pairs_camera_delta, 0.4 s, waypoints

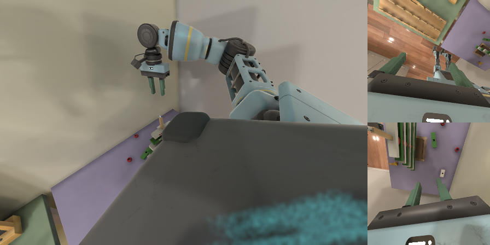R -117 -140 558, 0 79 61, -93 -22 29, 38. L -418 187 -170, 0 71 71, 46 -63 63, 110. Base. Head -63 45. Camera 622, 0 -71 -71

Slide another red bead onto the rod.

R: position x=-86 y=+118 z=+22 rotation rx=-11.3 ry=-3.7 rz=+4.1 | L: position x=+0 y=+0 z=+0 | base forward=+0 left=+0 turn_left=+0.0
